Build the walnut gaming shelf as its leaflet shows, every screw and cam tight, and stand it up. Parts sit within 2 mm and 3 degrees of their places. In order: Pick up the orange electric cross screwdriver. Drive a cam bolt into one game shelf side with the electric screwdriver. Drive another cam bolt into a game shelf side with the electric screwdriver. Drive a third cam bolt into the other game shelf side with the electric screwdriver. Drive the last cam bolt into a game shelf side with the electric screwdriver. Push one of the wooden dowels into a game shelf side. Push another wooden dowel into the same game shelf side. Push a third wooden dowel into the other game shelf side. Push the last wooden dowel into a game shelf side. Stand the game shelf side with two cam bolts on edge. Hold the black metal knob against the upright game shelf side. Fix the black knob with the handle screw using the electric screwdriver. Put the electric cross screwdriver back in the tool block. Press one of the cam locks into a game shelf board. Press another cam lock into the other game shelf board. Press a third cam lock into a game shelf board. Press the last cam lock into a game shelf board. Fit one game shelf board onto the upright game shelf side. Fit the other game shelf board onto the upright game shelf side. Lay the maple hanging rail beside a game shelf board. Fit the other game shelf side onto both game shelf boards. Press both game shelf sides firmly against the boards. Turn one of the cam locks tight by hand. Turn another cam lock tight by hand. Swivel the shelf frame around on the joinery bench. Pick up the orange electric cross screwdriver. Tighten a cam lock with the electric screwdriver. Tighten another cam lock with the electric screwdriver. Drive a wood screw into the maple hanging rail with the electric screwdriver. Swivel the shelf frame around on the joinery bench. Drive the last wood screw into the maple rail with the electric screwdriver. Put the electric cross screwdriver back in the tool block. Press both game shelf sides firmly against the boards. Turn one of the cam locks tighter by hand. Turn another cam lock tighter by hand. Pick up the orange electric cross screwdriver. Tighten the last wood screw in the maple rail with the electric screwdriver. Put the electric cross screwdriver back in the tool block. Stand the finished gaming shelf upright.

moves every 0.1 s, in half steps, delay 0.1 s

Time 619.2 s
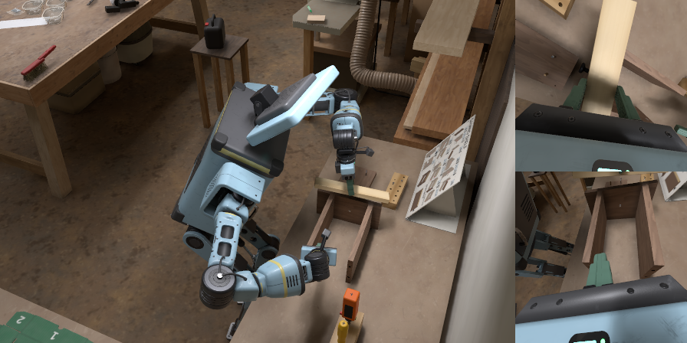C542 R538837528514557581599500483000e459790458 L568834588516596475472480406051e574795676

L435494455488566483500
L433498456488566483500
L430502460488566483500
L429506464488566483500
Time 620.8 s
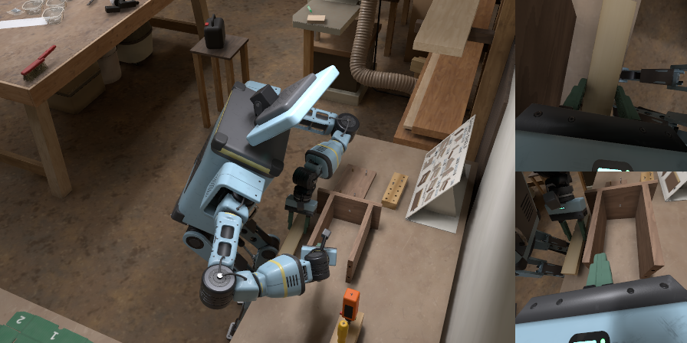C542 R538837528514557581599500483000e459790458 L519867572485592465408500540051e572810654

hold
hold
hold
L501504502
L503514505
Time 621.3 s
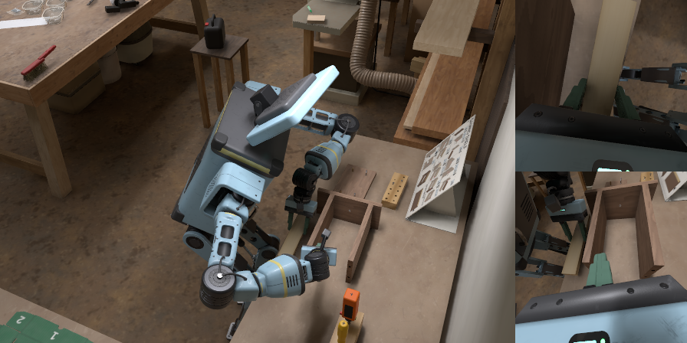C542 R538837528514557581599500483000e459790458 L519867572485593466408500540051e572810654

L504528509
L503536511
L504532509
L503522505
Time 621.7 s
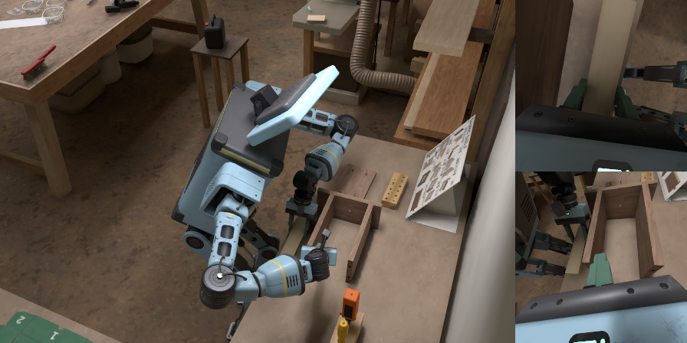C542 R538837528514557581599500483000e459790458 L520873573485593466408500540051e572813656

L501514504
L500508502500502500515
hold
L500506500
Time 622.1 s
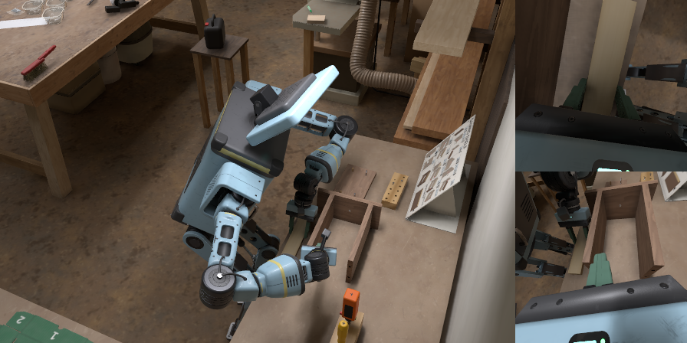C542 R537837528514557581598500483000e459789458 L520876574485593466408499540053e571815657

hold
L500498500
L500488500
L498478501
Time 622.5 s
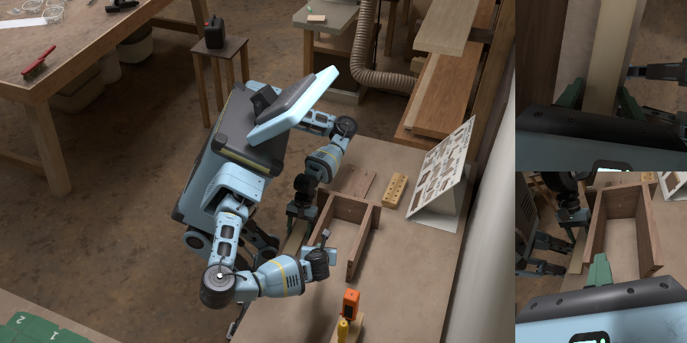C542 R537837528514557581599500483000e459790458 L520876574485593466409500541066e571814657

L486472507
L468472513
L445482521
L431496530
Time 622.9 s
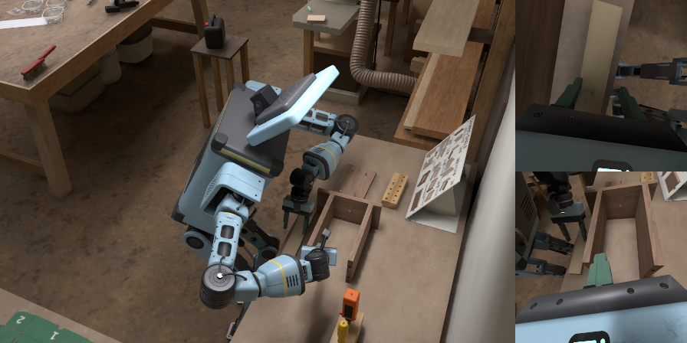C542 R538837528514557581599500483000e459790458 L515871576485593466409500541066e572813656

L437510528
L454520519
L479526509500500500500
L502528499
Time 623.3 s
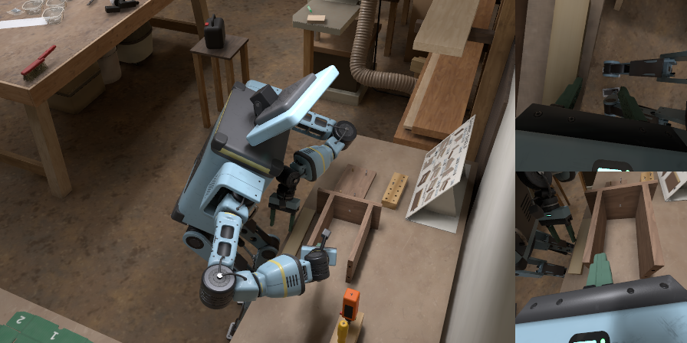C542 R537837528514557581599500483000e459790458 L503873581485593466409500541066e570817652

L523518491
L532506487
L537500484e505492514
L537500484
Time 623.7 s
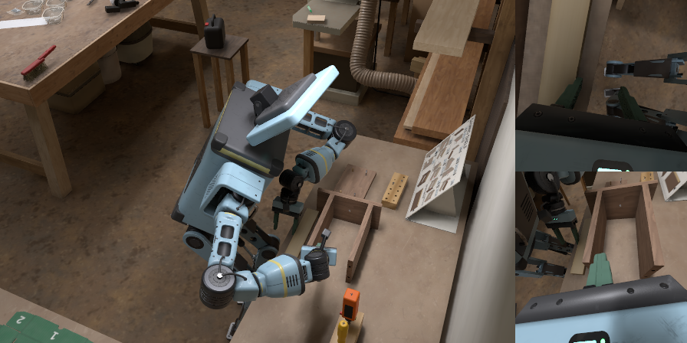C542 R537837528514557581599500483000e459790458 L508876579485593466409500541066e570818654

L537500484
L532498485
L525498490
L518500492
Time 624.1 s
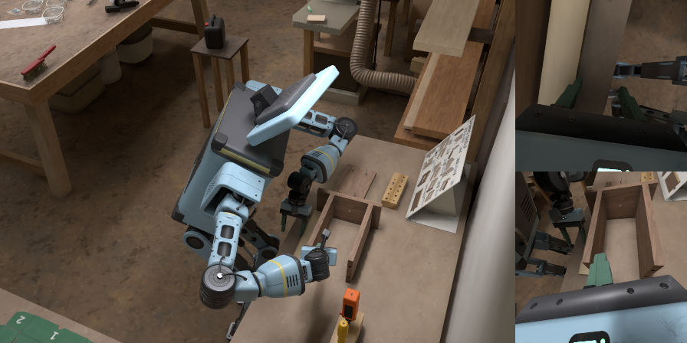C542 R538837528514557581599500483000e459790458 L515876576485593466409500541066e571816656

L509500496
L507500498
hold
hold
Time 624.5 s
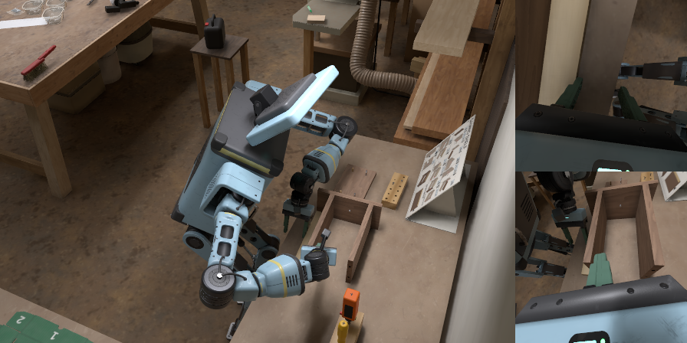C542 R537837528514557581599500483000e459790458 L517876575484593466409499541065e571815656

hold
R507488496 L495494503
R515470491 L488484507
R524448487 L484454506
R527436484 L489430503
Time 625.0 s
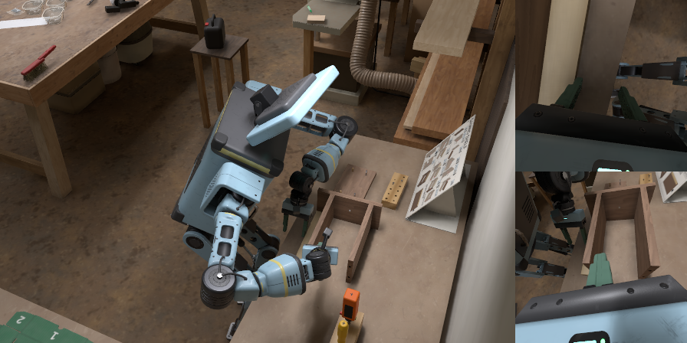C542 R539834527514557581598500483000e460790458 L516875576485593466409500541066e571814656

R522446485 L493436502
R515466489 L496458501
R509484496 L498480500
hold
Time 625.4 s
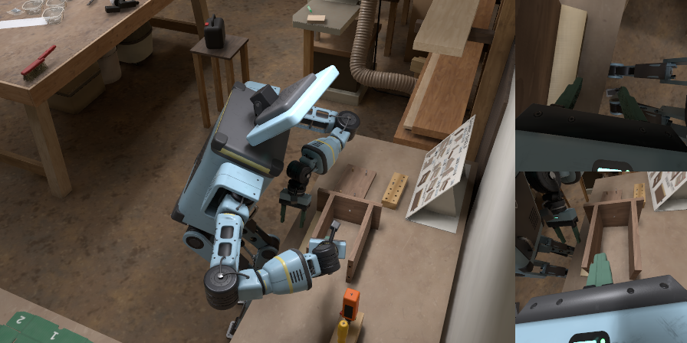C542 R544823524514557581599500483000e463790458 L514861577485593466409500541066e573806654

hold
R500500500
hold
B500501506
B500502516
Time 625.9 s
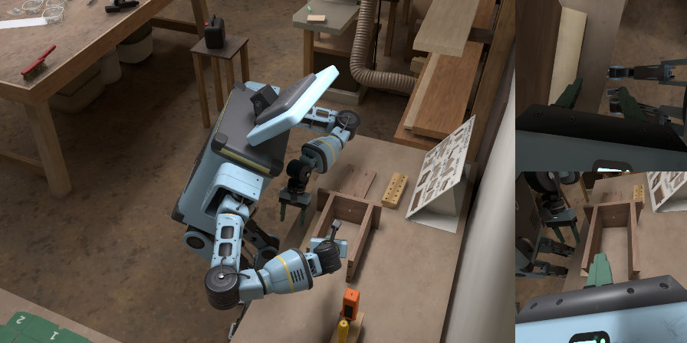C542 R545822524514557581599500483000e464790458 L514861577485593466408500540066e573806655

B500504527
B499506538
B499507548
B499508557
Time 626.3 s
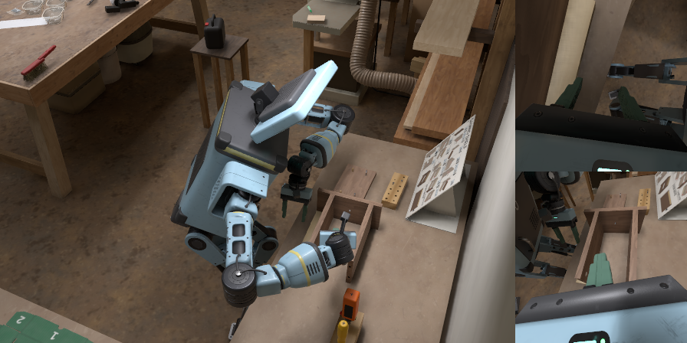C542 R552823534506557582600500492000e474790460 L517861583488593465405500532066e569806664

B498509564
B498510569
B498510574
B498511576
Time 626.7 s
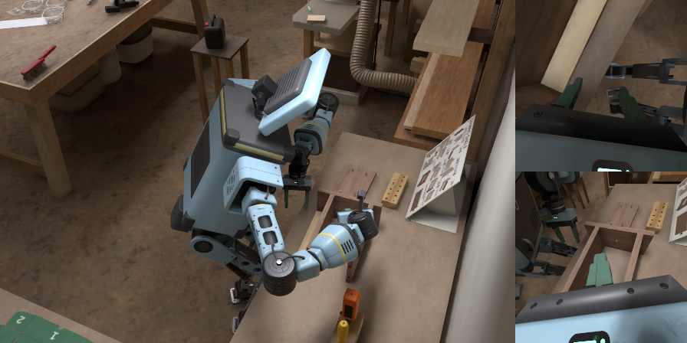C542 R564823557490557581599500513000e502790468 L520861598495593463401500512066e556807687

B498511577
B499511576
B499510573
B498510569
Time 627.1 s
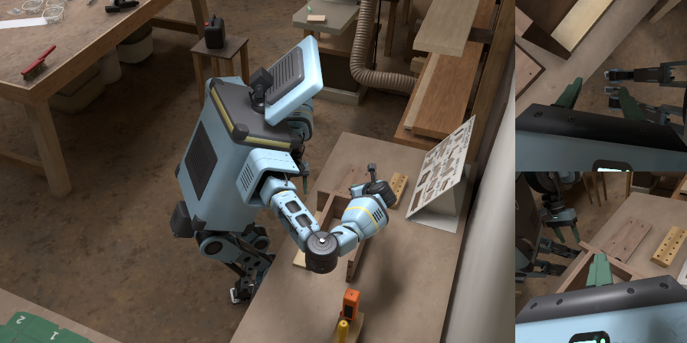C542 R574823590469557576593500538000e540790491 L520861619505593463401500486066e529807716

B498509564
B499508556
B499507547
B499505538
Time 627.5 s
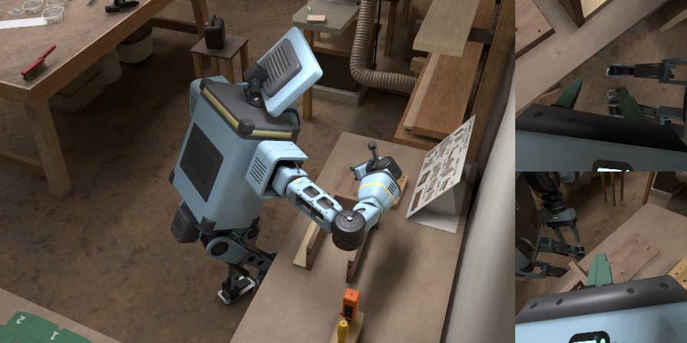C542 R574822611457557570585500552000e555790505 L517861631511593464405500470066e512807727

B500504527
B500502516
hold
hold
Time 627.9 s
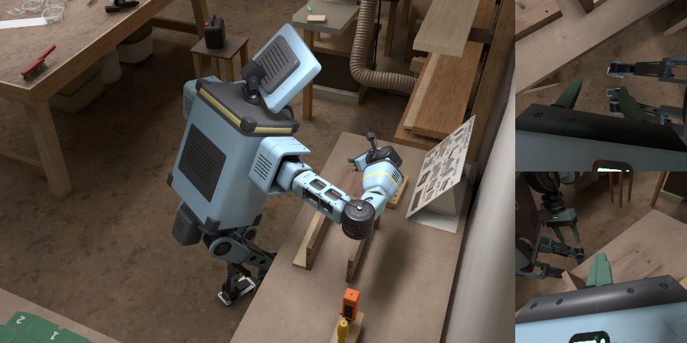C542 R574822621452557567581500558000e564790516 L515861636514593465407500463066e501807732

R504522499500486500522 L499500504499486506500 B500500500
R512546501501468502500 L498500510495470511500
R522576503501450504500 L498500516492452517500
R529596501501438502500 L500500518490440522500
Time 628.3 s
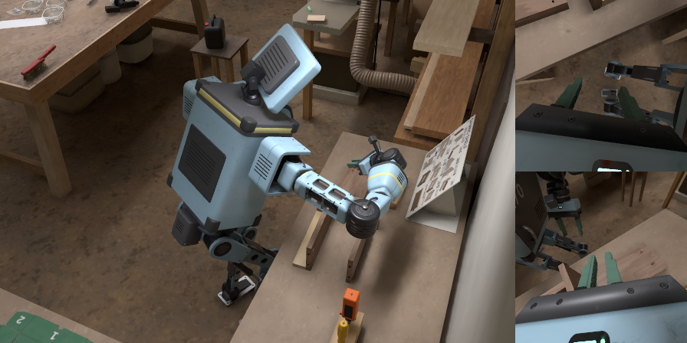C542 R576829620442556558571500571022e568793520 L515861637514593465414494449066e500808733

R529606499501432502500 L497502520490434524500
R529606499501430502500 L495500521490432524500
R531604499501432502500e544560622 L495500519490432524500
R532596498501438502500e532548619 L495500519490434524500
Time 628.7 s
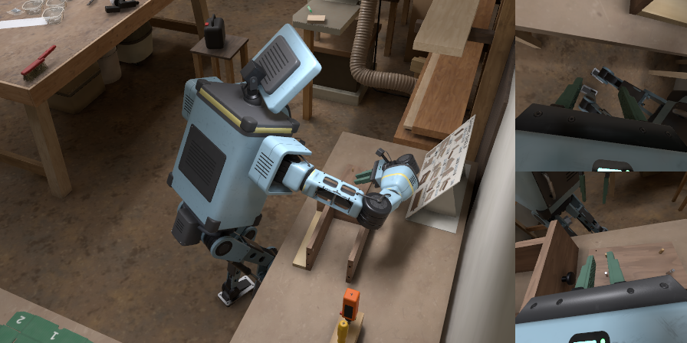C542 R582852620419554523527500596022e582809542 L514861642514593465452475416066e495814737

R523570498500454500500 L497500520490434524500
R513544499500470500500 L497500520489432526500
R507520498 L495500519490432524500
R504506499499496498500 L495500519490434524500
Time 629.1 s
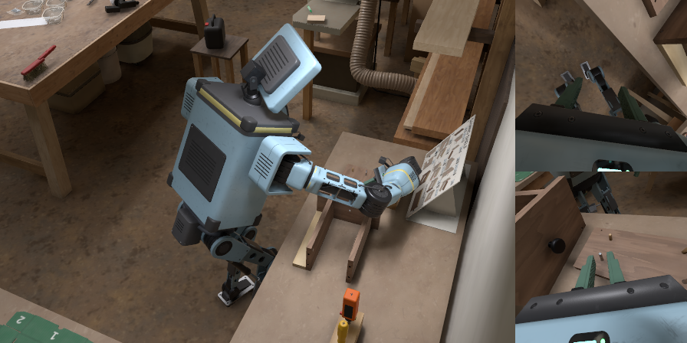C542 R586866619415552497496499600022e587818563 L514861647514593465511463408066e487821740

L495500519490434524500
L495502519490434524500
R500500500500500500500 L497500520492432525500
L497500520489432526500
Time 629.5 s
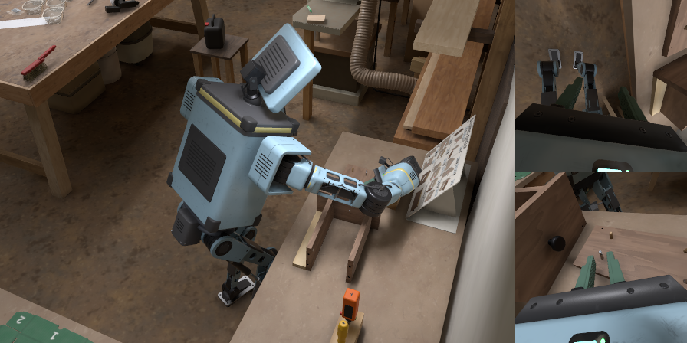C542 R586866619415553496496500600022e587818563 L513861651514593465561464429066e482826742

L495500519489434526500
L495500519490434524500
L497500520490434524500
L497502520490432524500
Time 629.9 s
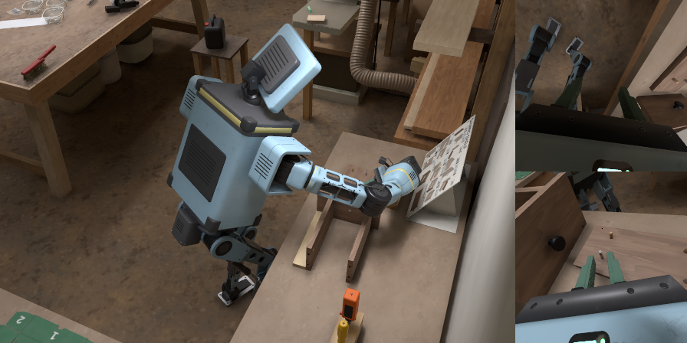C542 R586866619415553497496500600022e587818563 L512861655514593465590474466066e477829743

L497500520492432525500
L498500518490434524500
L497500520490434524500
L495500519490434524500
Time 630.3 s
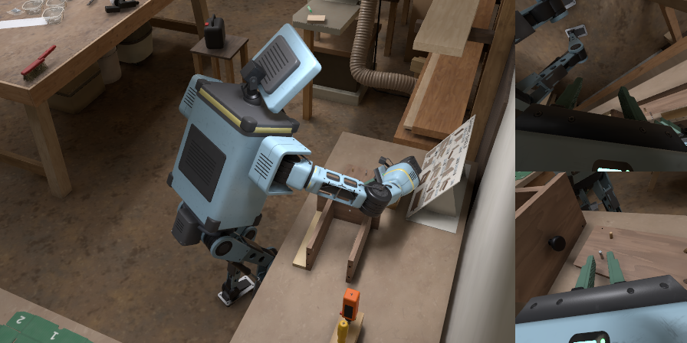C542 R587866619415553497496500600022e587818563 L511861659514593465598492517066e471834744

L495500519489432526500
L497500520489432526500
L497500520492434525500
L497500520492434525500
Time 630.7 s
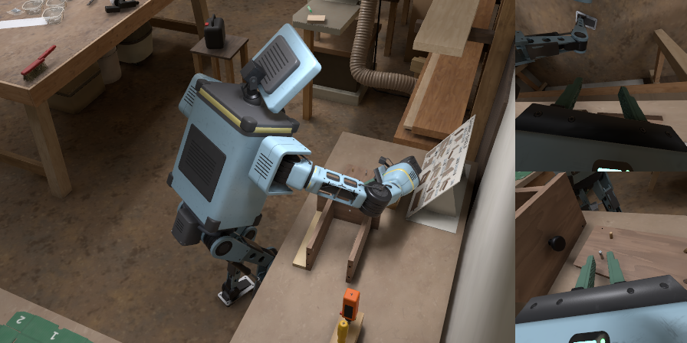C542 R586866619415553497496500600022e587818563 L511861664513593465577513563066e465837744

L497500520490432524500
L497500520490432524500
L495500519490434524500
L495500519490434524500
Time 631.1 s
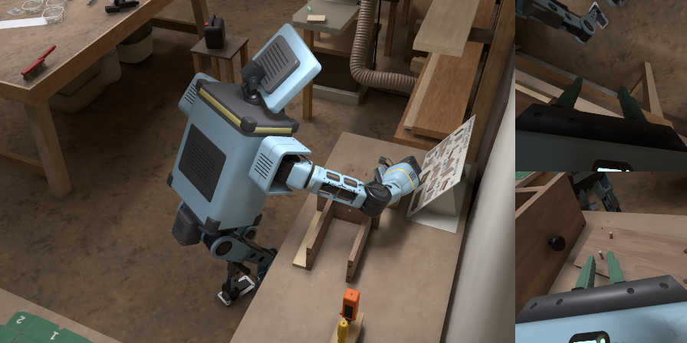C542 R586866619415553497496500600022e587818563 L510861669514593465526531592066e459841744

L497500520490434524500
L497500520490432524500
L497502520492432525500
L497500520490434524500
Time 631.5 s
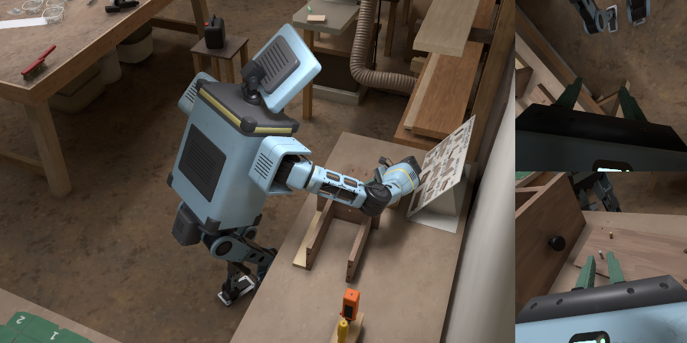C542 R586866619415553497496500600022e587818563 L509861673514593465472537588066e454844743

L497500520490434524500
L495500519489432526500
L495500519489432526500e483494510
L497500520490434524500e484488515
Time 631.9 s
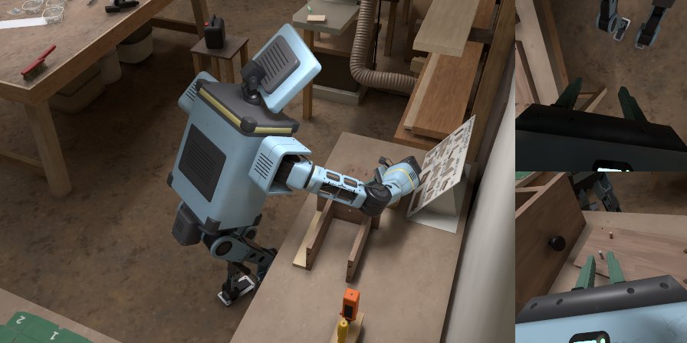C542 R586866619415553497496500600022e587818563 L508861677513593465431534563066e451845743

L497500520492434525500e484498506
L497500520490432524500
L497500520490432524500
L497500520490434524500
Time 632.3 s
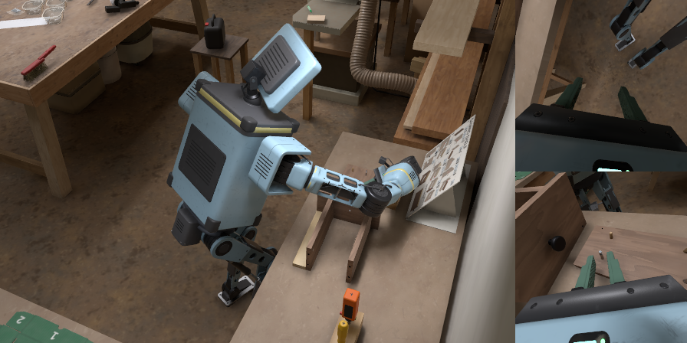C542 R587866619415553497496500600022e587818563 L508861682514593465403519512066e446845744

L497500520490436524500
L496500517492440523500
L497500512494456517500
L500500508496472509500
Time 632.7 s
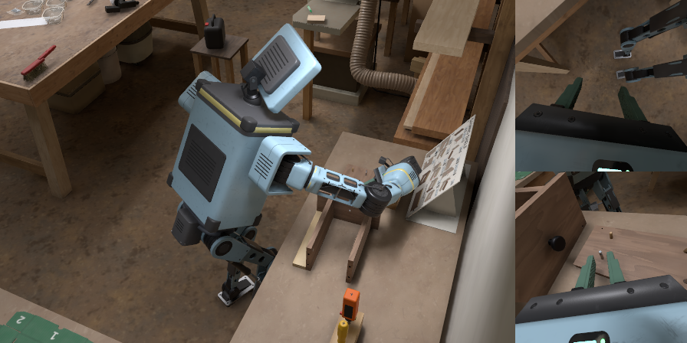C542 R586866619415553497496500600022e587818563 L507861686513593465405502469066e443846743

L499500504499486504500
L500500502
hold
hold
R492510498
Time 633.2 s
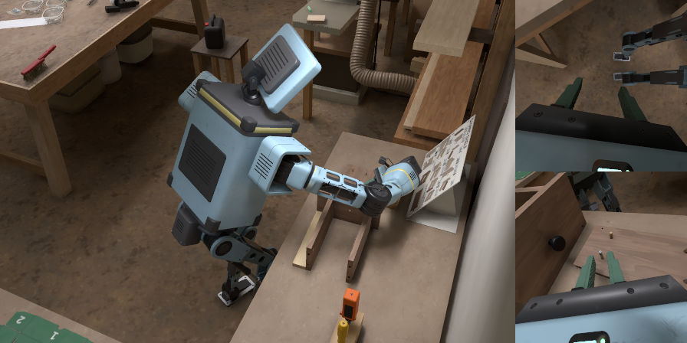C542 R586866619415553497496500600022e587818563 L507861686514593465407500463066e442847743

R483522496
R477524494
R474518498
R480512499
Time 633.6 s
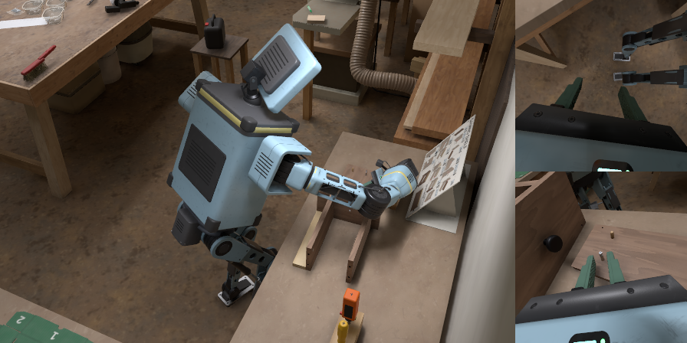C542 R583870619415553496496500600022e586819561 L507861686514593465407500463066e442847743

R488508499
hold
R498502500
R500500500500500500478
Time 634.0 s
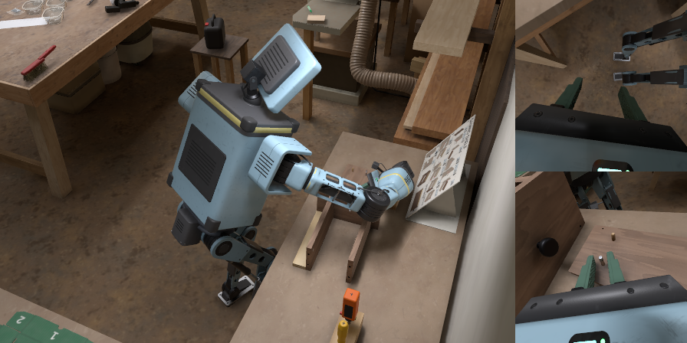C542 R580871618415553496496500600022e585820560 L507861686514593465407500463066e442847743

hold
hold
hold
hold
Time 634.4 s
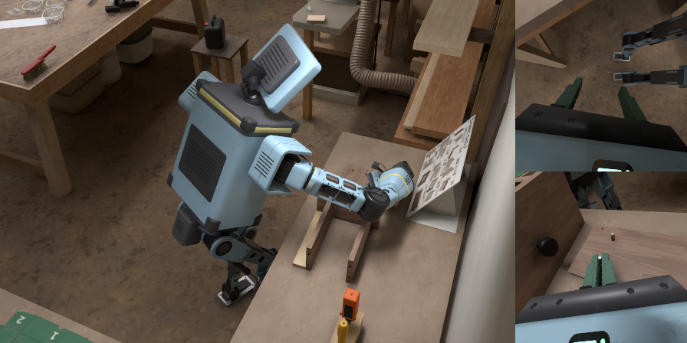C542 R580871618415553496496500600005e585820560 L507861686514593465407500463066e442847743

hold
R498496501497500495500
R498492501494500490500
R493484502490500481500
R490478506486500472500
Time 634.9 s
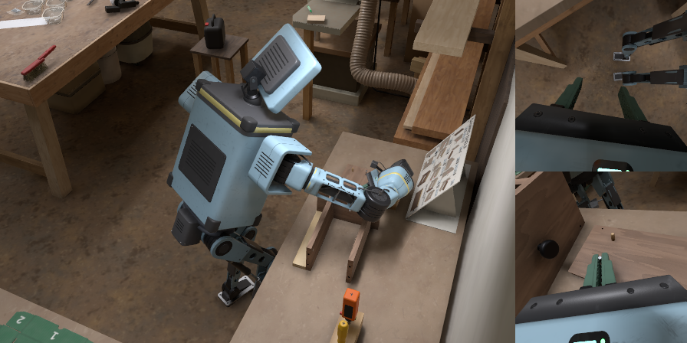C542 R580871619417556495496502600005e585819559 L507861686514593465407500464066e442847743

R486474507483500467500
R484474508482500463500
R481474510481500460500
R481476512479500460500e512470511
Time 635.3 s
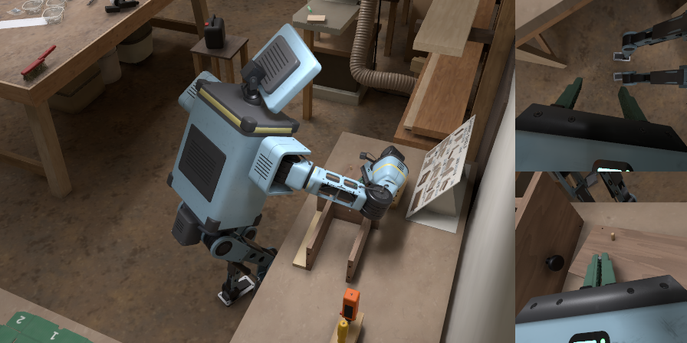C542 R576864620435575486498517599005e587812556 L507861686514593465407500463066e442847743

R479478511479500460500
R476480513481502460500 L500500500
R474482514481502460500
R473484516481500462500e517466549
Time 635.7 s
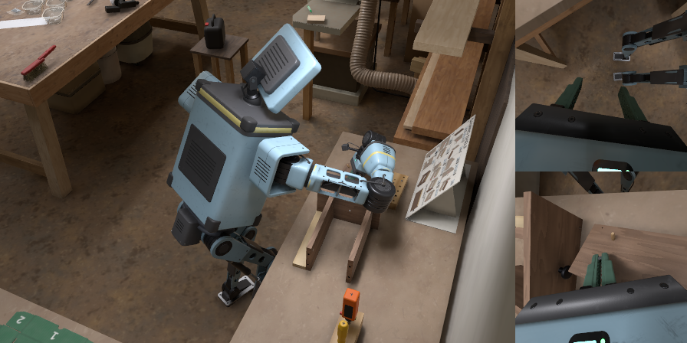C542 R572860623457587475504530595005e589808560 L507861686514593465407500463066e442847743

R471488516479500462500e519448563
R469490517479502460500e515448572
R469494517481502460500e511448581
R469498517481500462500e503446594
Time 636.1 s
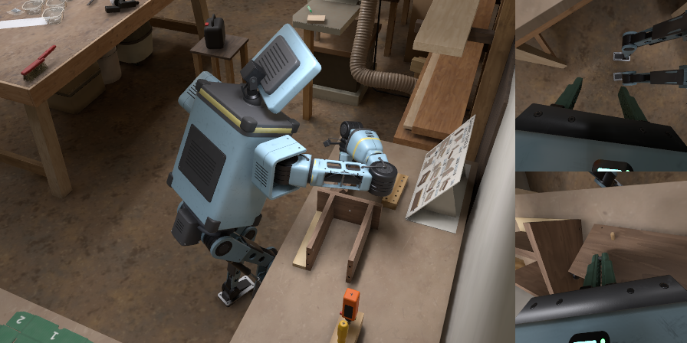C542 R565856626487591460517542589005e593796577 L507861686514593465407500464066e443847743

R468500519481500462500e494448606
R467504518481500462500e484448614
R467508518481500462500e472452621
R469510517482502465500e463454615
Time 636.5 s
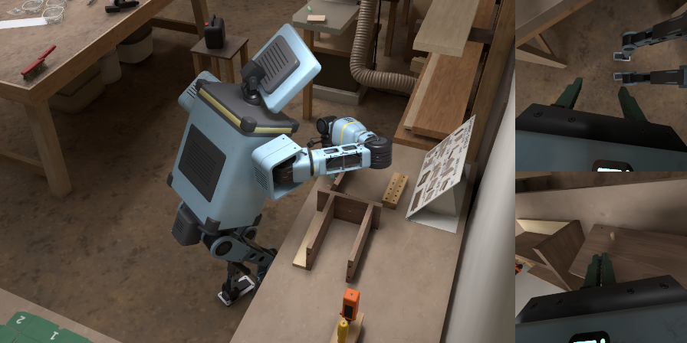C542 R558855630513583446530549582005e590784602 L507861686514593465407500464066e443847743

R476510513488502474500e464468588
R485508509492500484500e470482561
R493506504496500493500
hold
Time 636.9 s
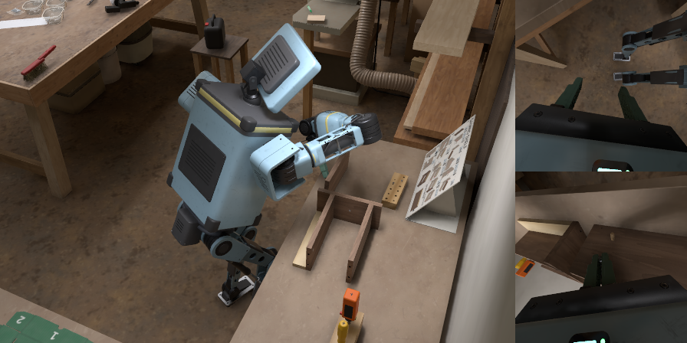C542 R554856632528574439539550577005e584779615 L507861686514593465407500463066e442847743

hold
hold
hold
Re497496503
R500502500500500502515
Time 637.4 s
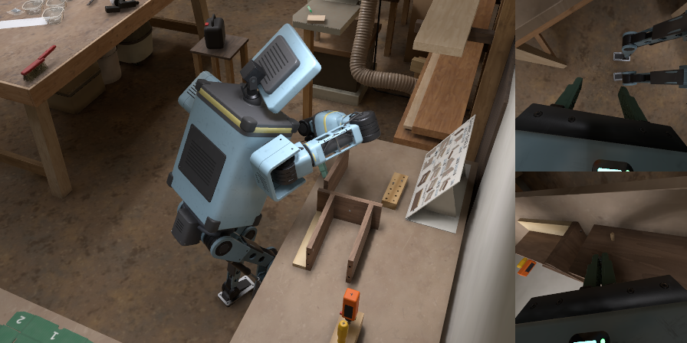C542 R554856632528573438540550577005e584779616 L507861686514593465407500463066e442847743

Re497492503
hold
hold
hold
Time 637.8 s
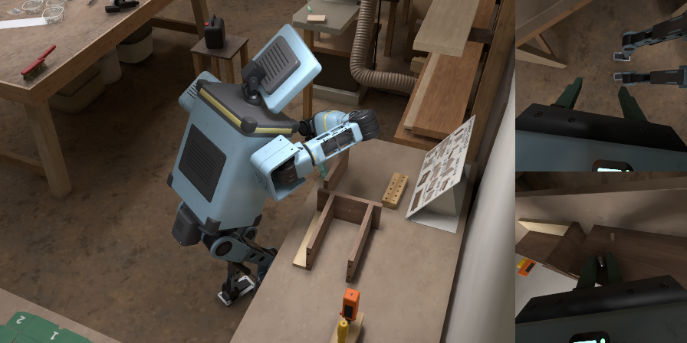C542 R554857632528573438540550577020e583777617 L507861686514593465407500464066e443847743

hold
R496492507e491482510
R492480517e480464522
R489468528500500502500e478462521
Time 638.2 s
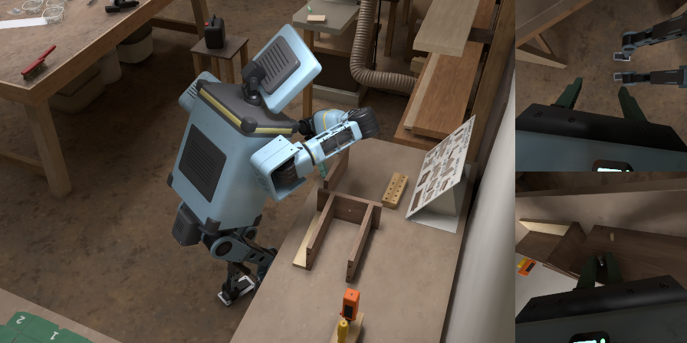C542 R553855633528573438540550577020e582776618 L507861686514593465407500464066e443847743

R487464536500494506500e484476517
R490470547501476521500
R493478554501458535500
R496482559503448544500
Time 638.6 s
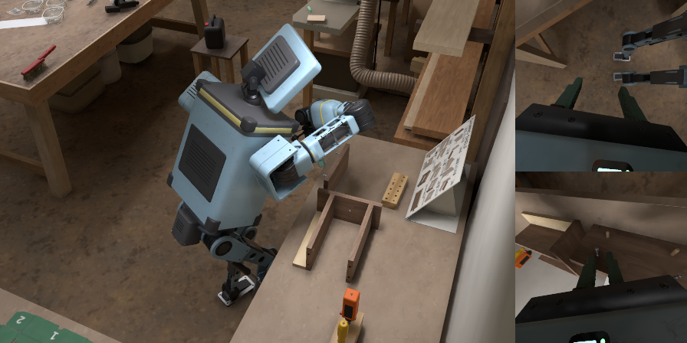C542 R551848642527577442524553581020e579770621 L507861686514593465407500463066e442847743

R498484559503444546500
R498484559503442544500
R498484559506440541500
R496484559507438539500e502504499
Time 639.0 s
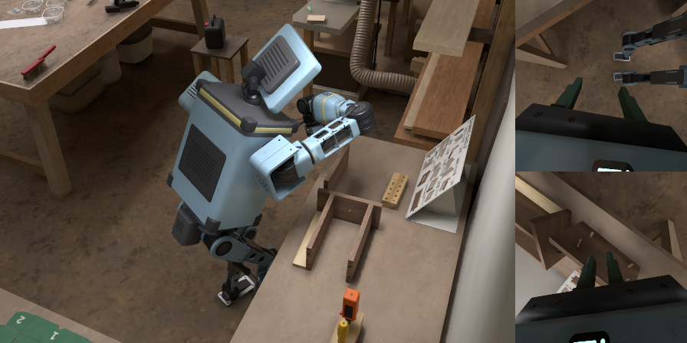C542 R550844657520588457464547580020e580773620 L507861686514593465407500463066e443847743

R498482559507436537500e500504500
R495482561510434533500e499508504
R495484561511434532500e502510500
R495484561512432528500e499510506
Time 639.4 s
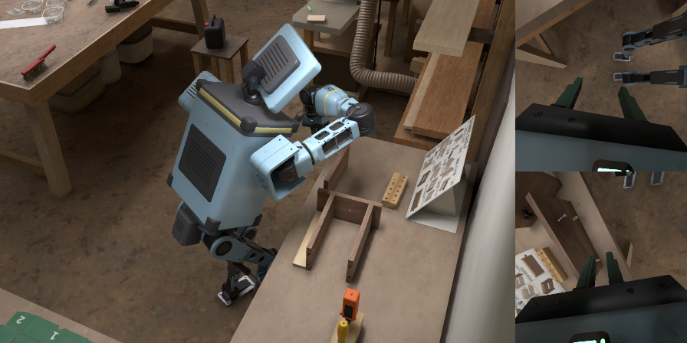C542 R549841669515595471424530558020e580774620 L507861686514593465407500464066e443847743

R497482561512432526500e499510506
R497482561513430522500e499510506
R496482559516430520500e499512506
R496480557517432516500e499512506
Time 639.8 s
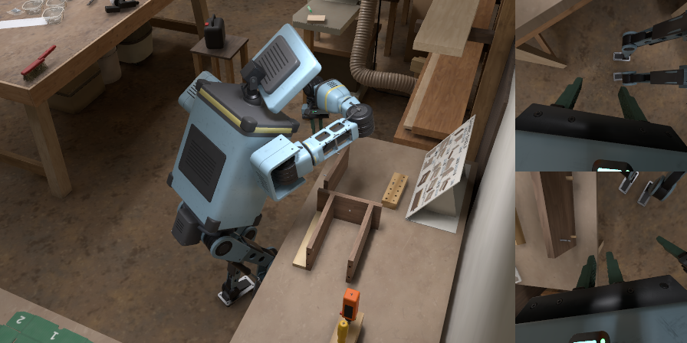C542 R549837684507599488401507507020e580777622 L507861686514593465407500463066e442847743

R497482555517438515500e496506509
R496490540512452511500
R498492526509470506500
R499496512505486503500
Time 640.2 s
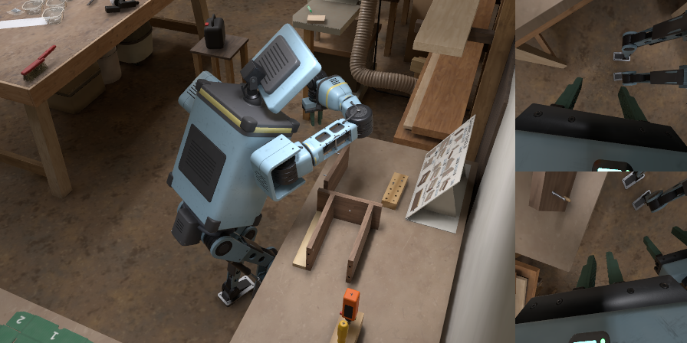C542 R548834693500600499404500471020e579778624 L507861686514593465407500463066e443847743

hold
hold
hold
B500501498
B500504490
